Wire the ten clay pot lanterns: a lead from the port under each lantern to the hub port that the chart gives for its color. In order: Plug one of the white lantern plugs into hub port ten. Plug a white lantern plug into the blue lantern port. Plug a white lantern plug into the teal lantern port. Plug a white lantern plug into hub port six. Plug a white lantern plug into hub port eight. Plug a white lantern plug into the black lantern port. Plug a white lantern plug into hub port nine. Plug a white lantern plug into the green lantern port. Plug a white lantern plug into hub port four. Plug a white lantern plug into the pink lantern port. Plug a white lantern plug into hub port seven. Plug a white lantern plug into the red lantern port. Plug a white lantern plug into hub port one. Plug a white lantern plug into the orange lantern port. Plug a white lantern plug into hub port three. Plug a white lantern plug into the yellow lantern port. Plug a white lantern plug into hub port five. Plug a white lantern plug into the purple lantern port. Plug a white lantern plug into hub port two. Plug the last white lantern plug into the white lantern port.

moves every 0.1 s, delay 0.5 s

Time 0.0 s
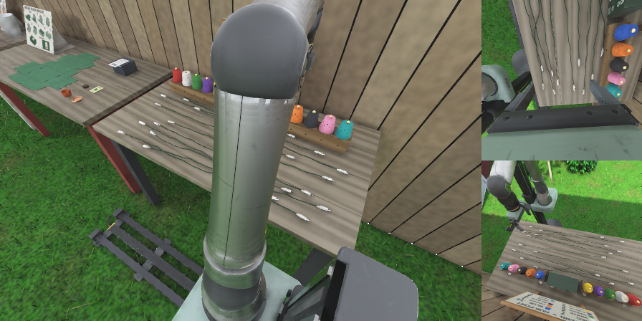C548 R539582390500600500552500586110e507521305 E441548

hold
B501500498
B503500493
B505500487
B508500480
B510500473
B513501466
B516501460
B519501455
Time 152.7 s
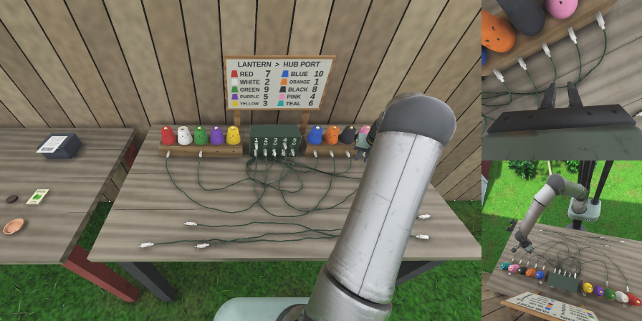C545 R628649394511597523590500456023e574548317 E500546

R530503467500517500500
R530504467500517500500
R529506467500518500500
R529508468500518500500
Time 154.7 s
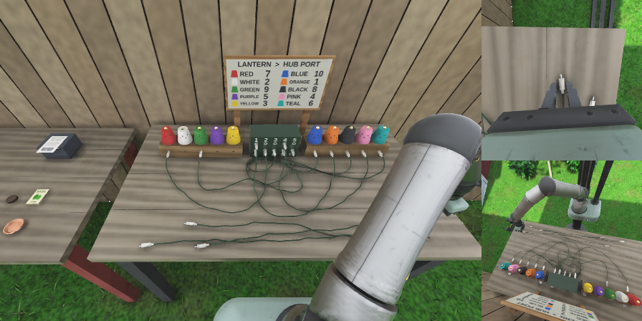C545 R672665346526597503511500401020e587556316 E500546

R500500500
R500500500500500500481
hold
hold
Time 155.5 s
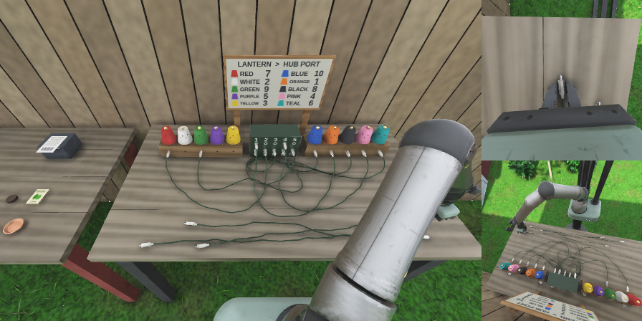C545 R671672346526597503511500401012e589560319 E500546

R486469507500496500500
R473467514499492501500
R464469519499489500500
R458474521500488500500
R455480522500487501500
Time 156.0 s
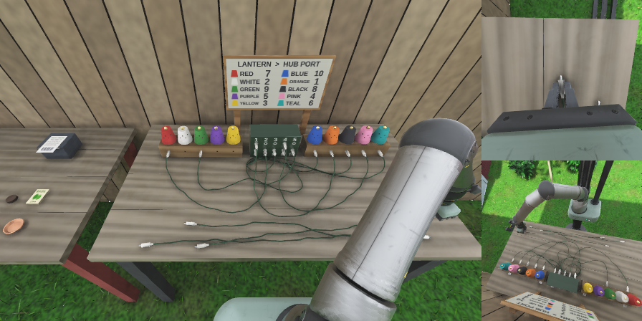C545 R671666346526596503512500401012e587557317 E500546

R454485524500486501500
R453489525500486500500
R452491524500486500500
R452493525500486500500
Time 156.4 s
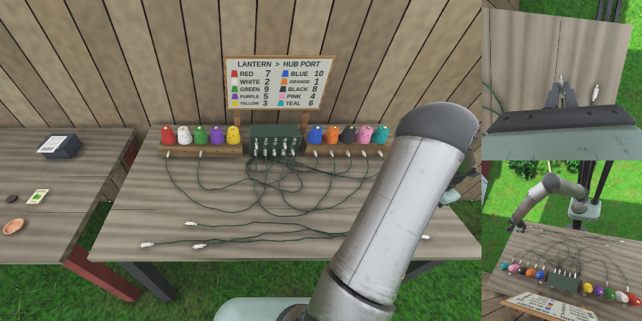C545 R659654353526596506524500403012e575546314 E500546

R452494525499486500500
R451495525499486501500
R451496525500486501500
R452496525500486500500
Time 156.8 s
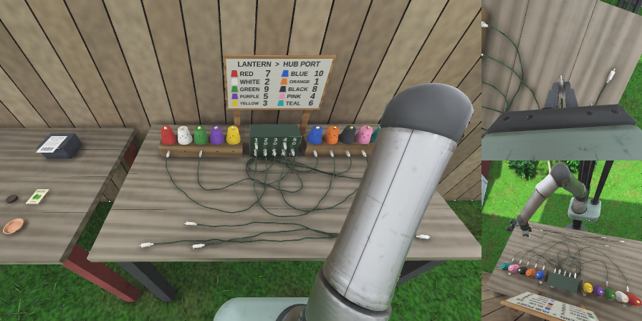C545 R635648365523597512546500411012e564539311 E500546

R452496525500485500500
R451496525500485501500
R452496525501486501500
R452496525501486500500
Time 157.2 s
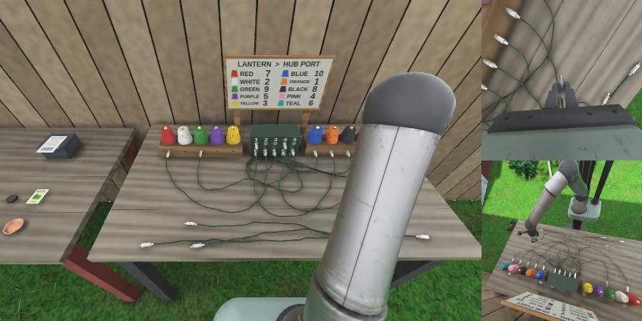C545 R617645374520597516562500422012e555536310 E500546

R451497525500485500500
R451497525500485500500
R451498526500485500500
R451499525500485500500
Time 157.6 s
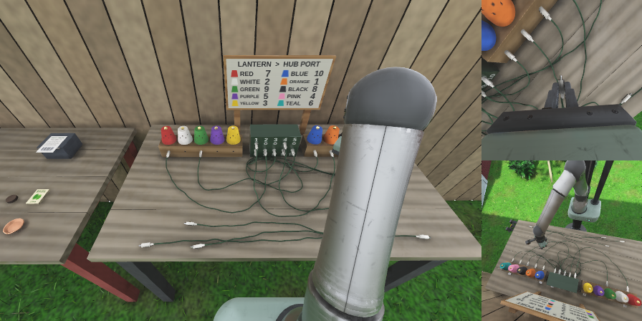C545 R595644386516597520578500438012e548535310 E500546

R452501525500485500500
R452505525500484500500
R453508525500484501500
R460512523501485501500
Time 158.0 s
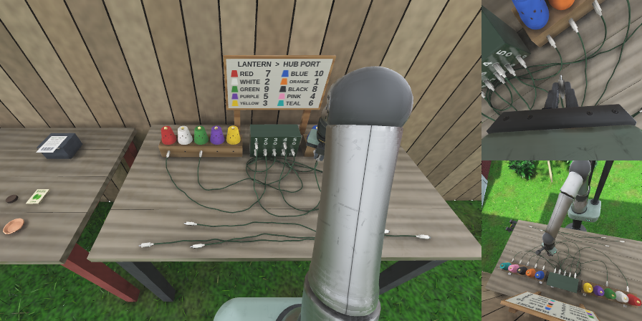C545 R574642397511597523590500457012e542536313 E500546

R470515521501486500500
R483518517500489500500
R495517512500493500500
R500510506
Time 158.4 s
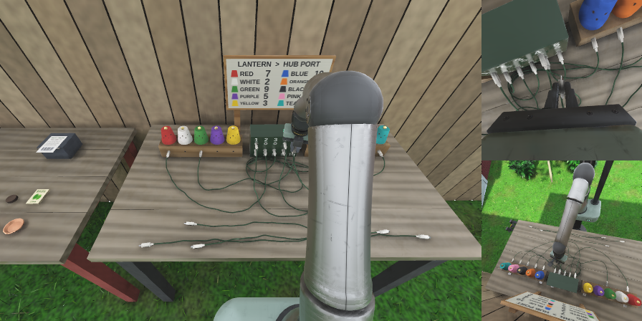C545 R550644410505597525598500483012e537540318 E500546

hold
hold
hold
R501500504
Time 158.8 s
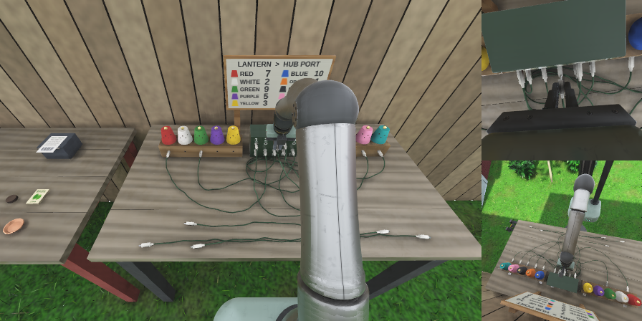C545 R541651417501597525600500498012e537547325 E500546

R501500507500499501500
R500500508
R500500507500500500500
R500500507
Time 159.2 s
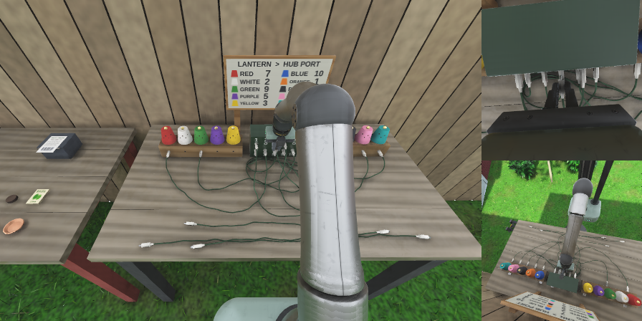C545 R541652418500597526600500500012e537548326 E500546

R500500509
R500500510
R500500511
R501500510
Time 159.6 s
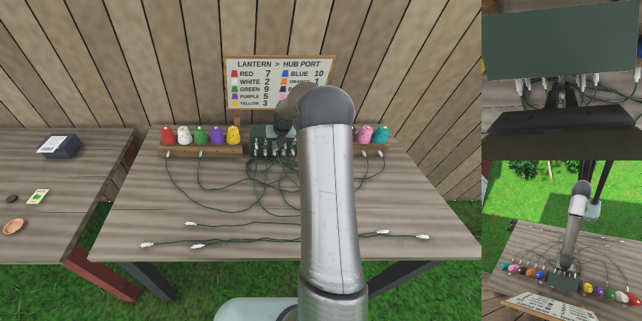C545 R541652420499597526600501501012e538550328 E500546

hold
R500500505
R500500502
R500500500
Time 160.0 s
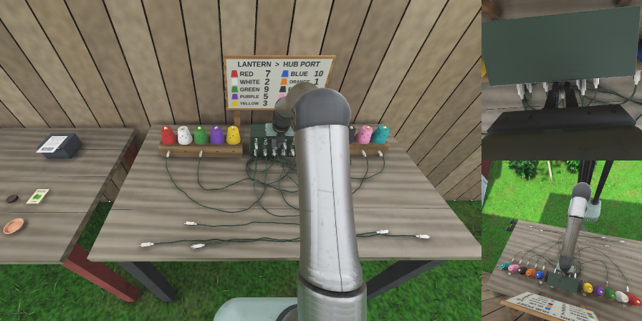C545 R541652423500597524600500500012e538552330 E500546

R501500499
hold
hold
R500500499500500500510
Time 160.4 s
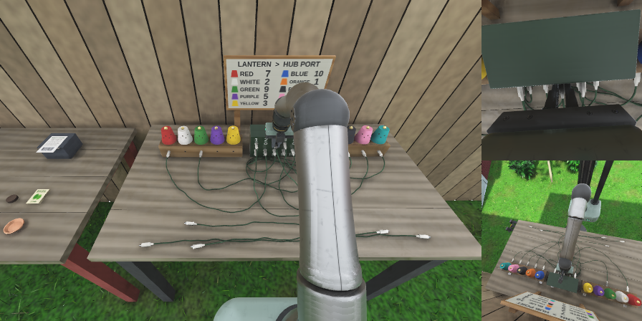C545 R541652423500597525600500500012e538551329 E500546

hold
hold
hold
hold
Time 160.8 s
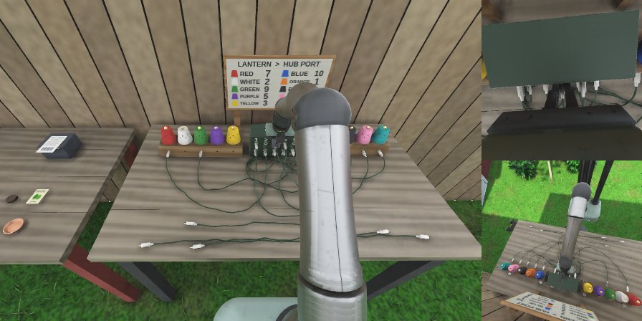C545 R541652422499597526600500500012e538551328 E500546

hold
R500494497
R500485492
R494479482500496500500
R484481471500490500500
R476485465500485500500
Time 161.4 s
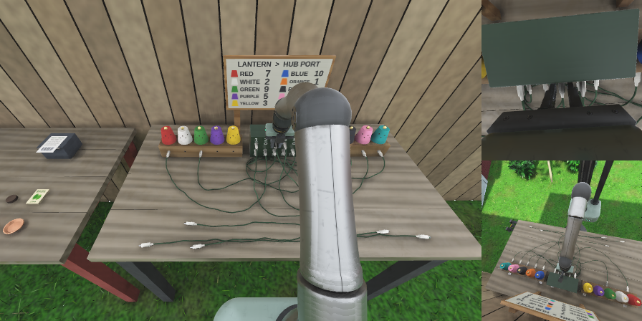C545 R542652422500597526600500500022e538551328 E500546

R472491462499483500500
R472496462499482500500
R471499461500482500500
R471501461500482500500
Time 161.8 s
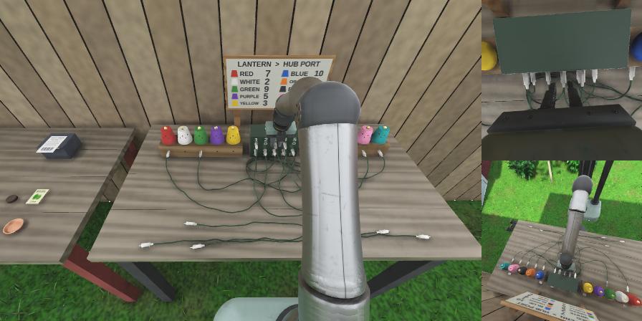C545 R537644412497596526599500510022e538543321 E500546

R470502461499482500500
R471503462499482500500
R471503461500482500500
R471504461500482500500
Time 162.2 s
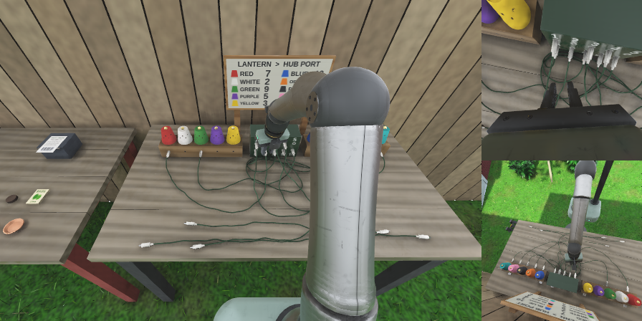C545 R526642398491597525594500534022e538534309 E500546

R471504462499482500500
R471504462499482500500
R471505461500482501500
R471505461500482501500
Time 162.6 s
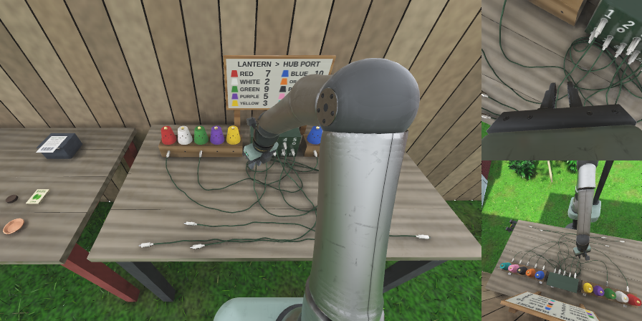C545 R511643378484597521579499561022e537528301 E500546

R472505462499482500500
R472506462499482500500
R472507462500482500500
R472508463500482500500
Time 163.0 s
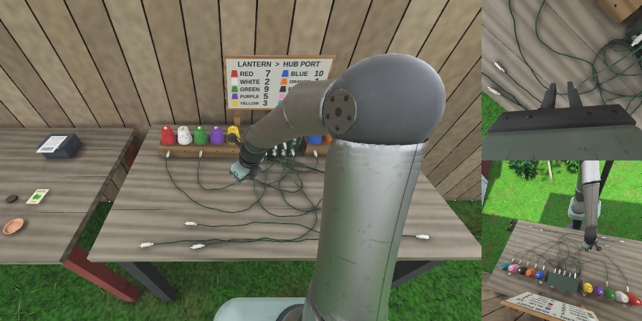C545 R499645364480597516562500578022e537525294 E500546

R472508463500482500500
R473510464499482501500
R474513465499482501500
R475515468500482500500
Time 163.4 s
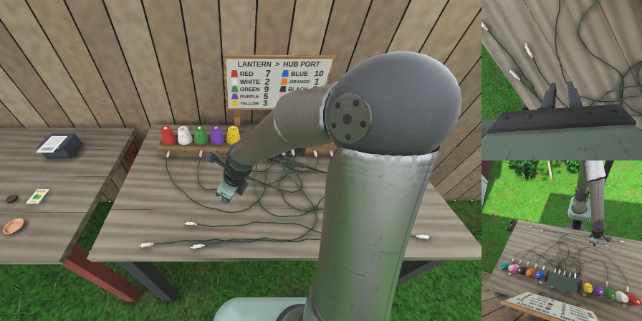C545 R487648347476597510538500592022e535524291 E500546

R477517468500482500500
R482519475500484500500
R490521486500486500500
R495517494500490500500
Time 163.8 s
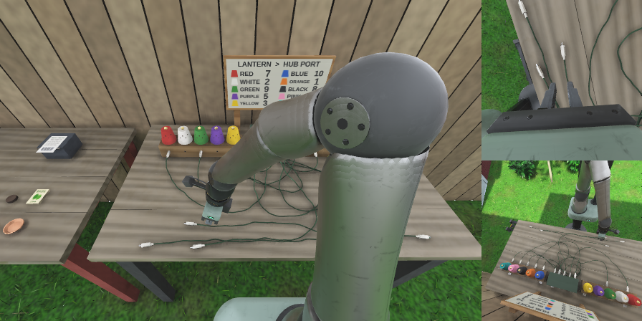C545 R475652331474597503511500599022e531525292 E500546

R499508498
R500502499500499500500
hold
hold
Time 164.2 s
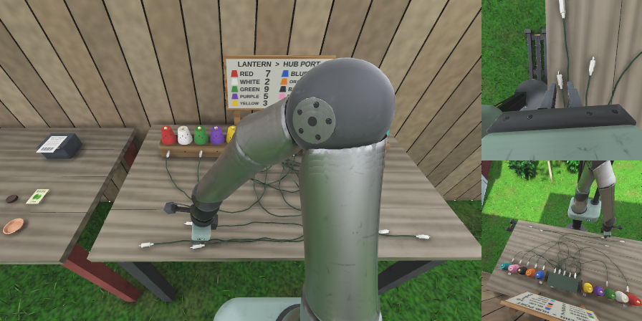C545 R467662320475597496484500599022e526528299 E500546

hold
R500499501
hold
R500500501
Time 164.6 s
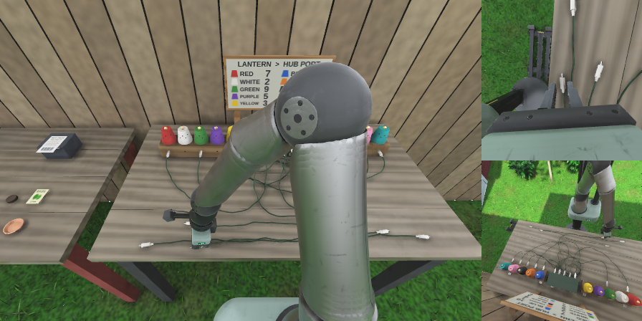C545 R467663320475597496482500598022e525530301 E500546

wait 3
R500509499500500501496
R499519499499501501500
R499521499
R500516500
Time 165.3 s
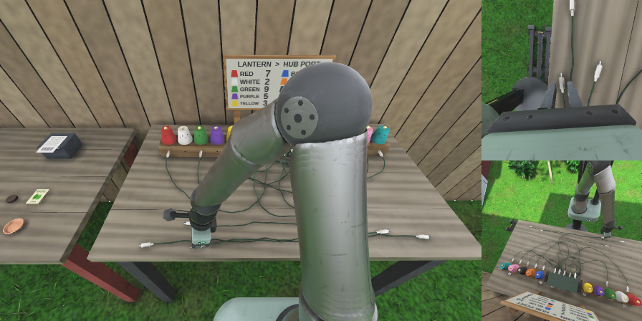C545 R467663320475597496482500598022e525530301 E500546

R501509500
hold
hold
R500501500500500500482
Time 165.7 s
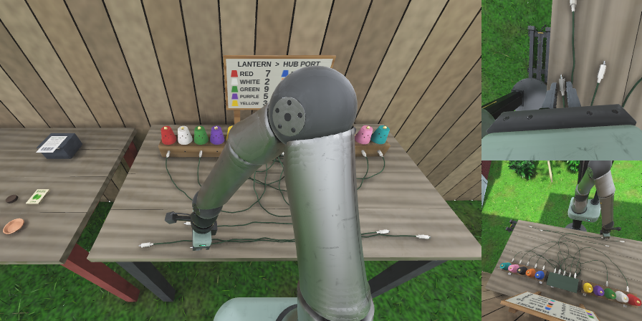C545 R466669320474596495483501599018e522533306 E500546

hold
hold
hold
hold
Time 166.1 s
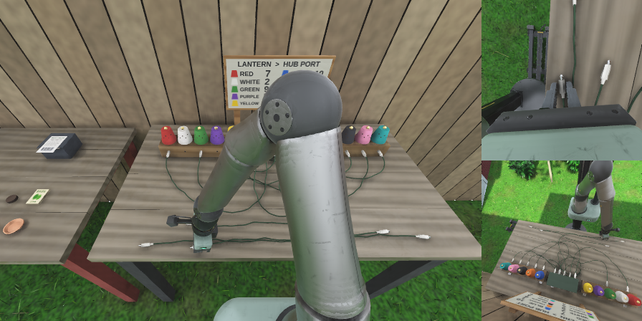C545 R466671320474596495483500599018e521535308 E500546

hold
R500498500
R500488500
R501477503500502500500
R504470514500507500500e513483477
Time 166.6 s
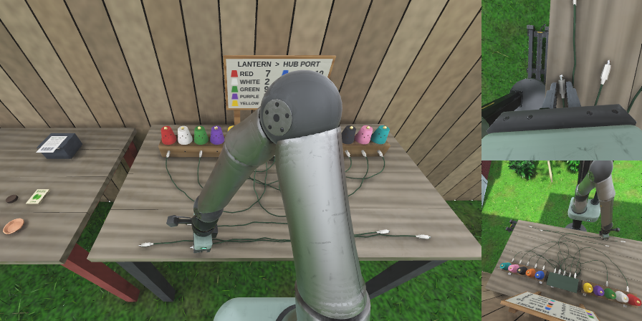C545 R466671320474596495483500599012e521535308 E500546

R507468527500513500500e513484477
R510470535500517500500e513489482
R511475538500518500500
R511481539500518500500
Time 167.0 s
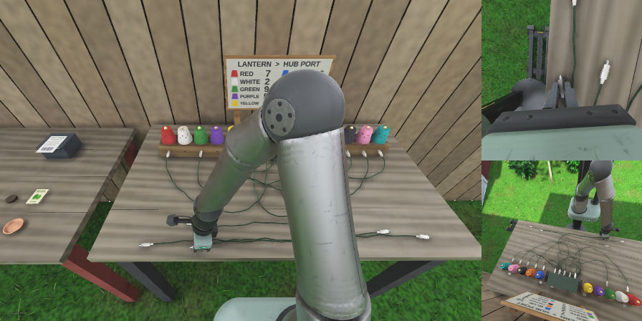C545 R467668320474596495484500599012e524532304 E500546

R511485538500519500500
R511487538500519500500
R511489538500518499500
R511491539501518499500
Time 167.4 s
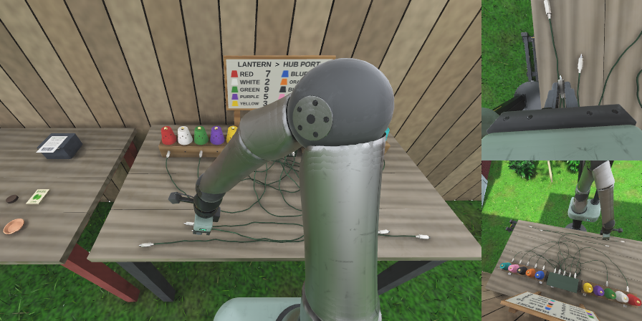C545 R471653334473596502508500600012e529527296 E500546

R511492539501519500500
R511493538500519500500
R511494538500519500500
R511495538501518500500
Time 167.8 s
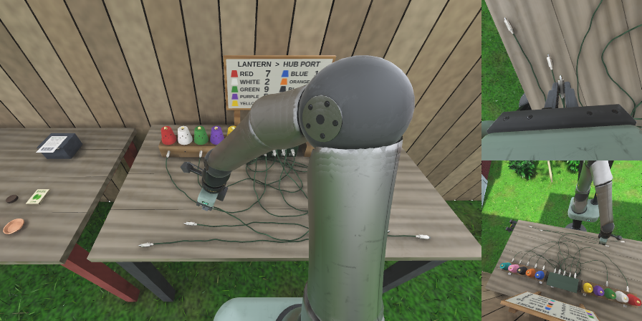C545 R475648349475596508532501595012e529527296 E500546

R511497538501518500500
R511499538500519500500
R511501537500519500500
R511503537500518500500
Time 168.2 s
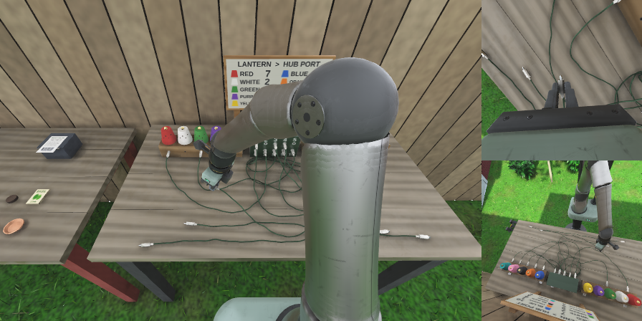C545 R480645366478597514558501582012e528529300 E500546

R510505537501518500500
R510510536501519499500
R510514535500519500500
R510519535500519500500
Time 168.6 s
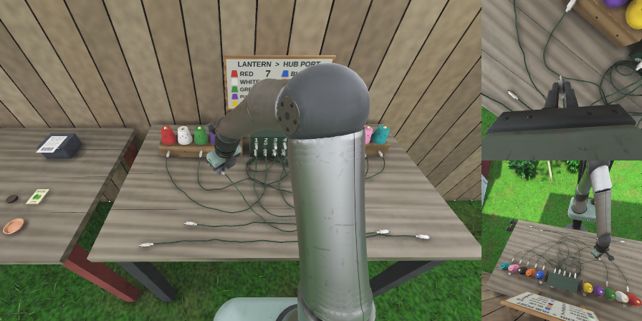C545 R486644385484597521581501559012e524533306 E500546

R510524533501518500500
R508526530501517500500
R507526527501515500500
R503523520500512500500
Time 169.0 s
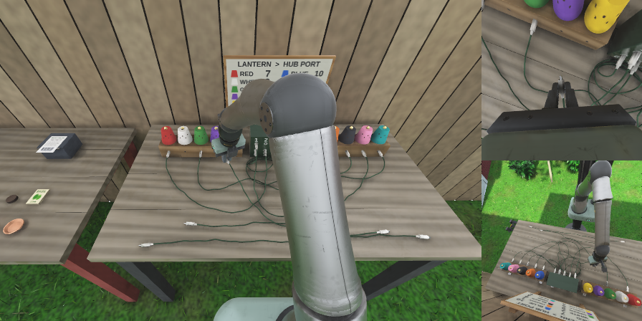C545 R490647399490597524593500537012e519541315 E500546

R501518513500509500500
R501510506
hold
R500500500
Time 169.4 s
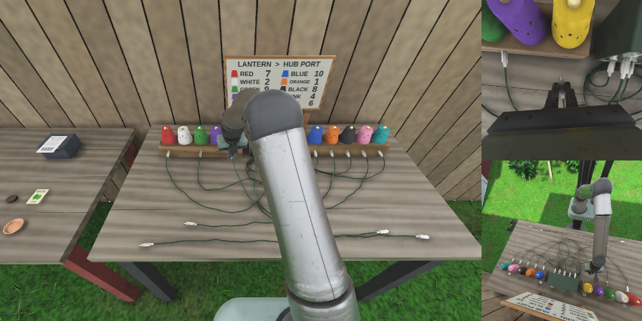C545 R494657413497597526599501511012e513553325 E500546

hold
R500500501
R499500504
R499500507500501499500
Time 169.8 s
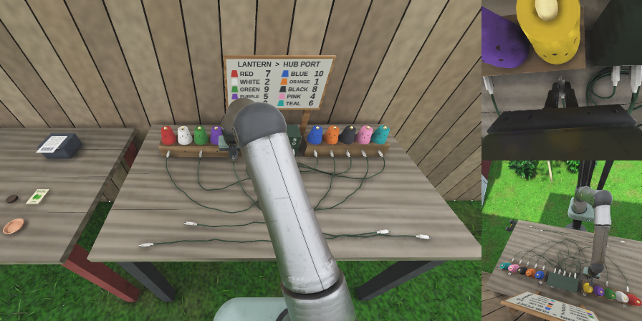C545 R495664418500597526600500500012e511558328 E500546

R500500508
R500499507
R500500507
R500500509
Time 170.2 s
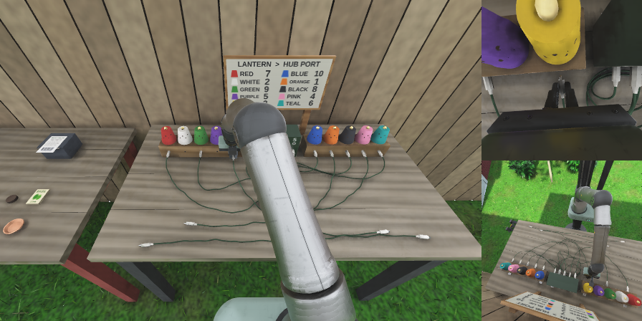C545 R495664419499597526600500500012e511558329 E500546

R500500510
R500500512
R499501511
hold
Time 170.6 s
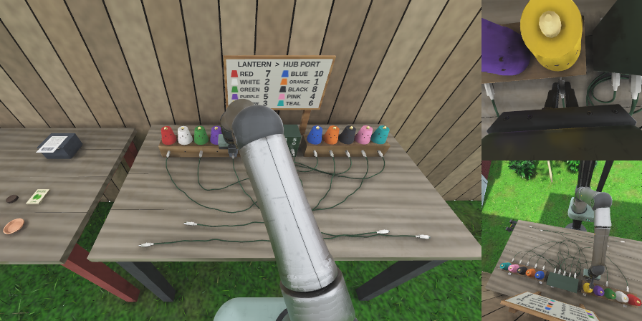C545 R495664421501597526600499499012e510561330 E500546

R500500506
R500500502
R500500501
R500500500
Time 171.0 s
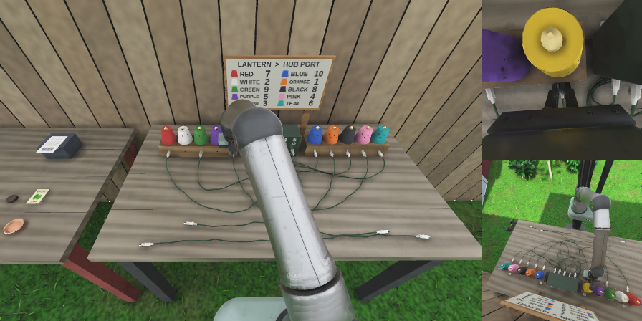C545 R495664423501597524600499499012e510563332 E500546

R500500499
hold
hold
R500500499500500500510
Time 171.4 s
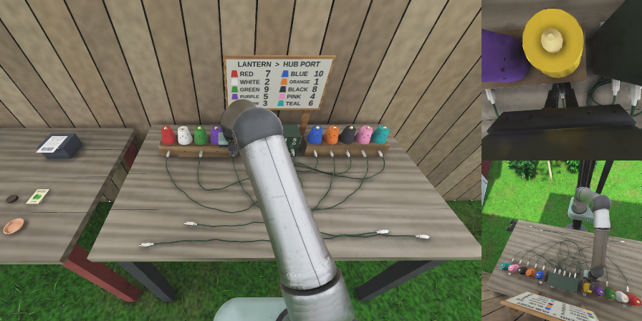C545 R495664423501597526600500499012e511561331 E500546

hold
hold
hold
R500495498
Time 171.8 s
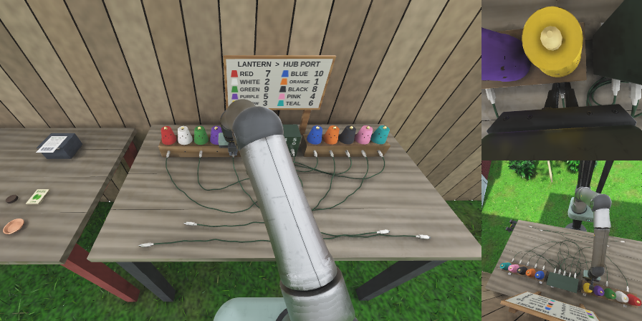C545 R495664423501596526600500499012e511561331 E500546

R500485493
R507475486500502500500
R519469481500505500500
R529469477500508500500
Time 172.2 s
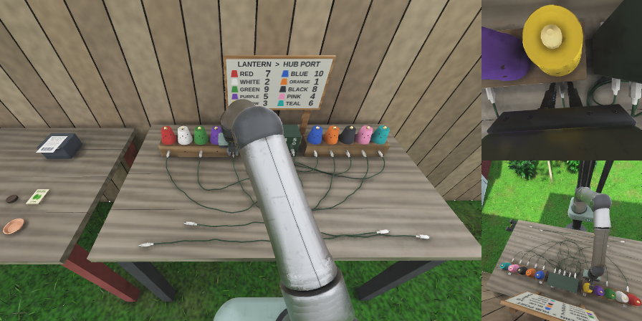C545 R495663422501596526600500499022e511561331 E500546

R535472475500510500500
R539478474500512500500
R542485473499513500500
R544491472499513500500
